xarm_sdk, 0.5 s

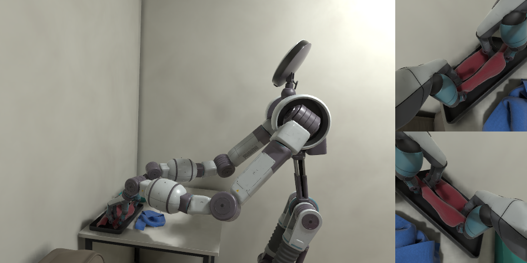R 843 28 28, 0 0 -100, 98 21 0, 1, tips 22 49 151, 30 70 154, 6 71 154. L 842 194 31, 0 0 -100, -98 19 0, 1, tips 24 -48 152, 30 -71 154, 6 -69 153. Base. Camera 266 1400 704, 16 -98 -14, -98 -17 6
right.set_servo_cartesian([843.3, 27.5, 27.6, -179.8, 0.0, 102.3])
right.set_gripper_position(4)
right.move_thumb(21.8, 49.5, 151.4)
right.move_index(30.2, 70.0, 153.8)
right.move_middle(6.4, 71.0, 153.6)
left.set_servo_cartesian([842.0, 193.5, 30.6, -180.0, 0.1, -100.8])
left.set_gripper_position(8)
left.move_thumb(23.7, -48.3, 152.0)
left.move_index(30.0, -71.0, 154.2)
left.move_middle(6.2, -68.6, 153.4)
base.move(0.0, 0.0, 0.0)

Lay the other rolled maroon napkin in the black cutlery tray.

right.set_servo_cartesian([844.8, 27.9, 27.6, -179.8, 0.0, 102.2])
right.set_gripper_position(102)
right.move_thumb(21.5, 39.7, 153.8)
right.move_index(29.6, 75.9, 154.8)
right.move_middle(5.8, 76.1, 154.9)
left.set_servo_cartesian([842.0, 194.8, 25.7, -180.2, 0.1, -100.8])
left.set_gripper_position(101)
left.move_thumb(21.6, -40.2, 153.2)
left.move_index(30.0, -74.9, 154.5)
left.move_middle(6.2, -75.0, 154.6)
base.move(-0.1, 0.0, 0.0)
